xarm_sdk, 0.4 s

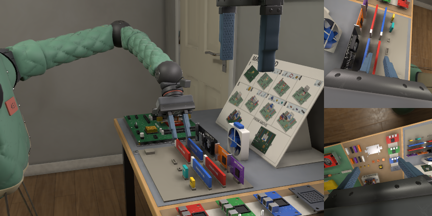R 576 -590 363, 0 0 -100, 0 100 0, 110. L 631 -120 66, 0 -62 -79, -100 0 0, 32. Base. Camera 324 -1054 435, 25 93 -28, 97 -26 -2
right.set_servo_cartesian([575.5, -590.0, 363.1, 180.0, -0.1, -180.0])
right.set_gripper_position(850)
left.set_servo_cartesian([631.0, -120.0, 66.3, -179.9, -38.2, -90.1])
left.set_gripper_position(251)
base.move(0.0, 0.0, 0.0)

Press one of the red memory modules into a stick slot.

right.set_servo_cartesian([576.7, -590.8, 362.0, 179.9, -0.1, -180.0])
left.set_servo_cartesian([632.3, -119.7, 41.9, -179.9, -38.1, -90.5])
left.set_gripper_position(158)
base.move(0.1, 0.0, 0.0)
